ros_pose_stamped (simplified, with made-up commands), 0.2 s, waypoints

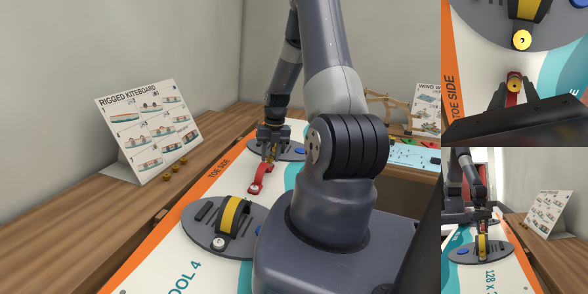R 269 -374 48, 0 0 -100, -90 -43 0, 36. Base. Camera 83 482 477, 37 -83 -42, -91 -42 3
pose: {position: {x: 0.2693, y: -0.3740, z: 0.0483}, orientation: {x: 0.845, y: -0.535, z: 0.001, w: 0.001}}
gripper: {position: 0.0358}
base: {forward: 0.0000, left: 0.0000, turn_left: 0.000}

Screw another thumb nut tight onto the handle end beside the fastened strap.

pose: {position: {x: 0.2695, y: -0.3744, z: 0.0479}, orientation: {x: 0.952, y: -0.306, z: 0.001, w: 0.000}}
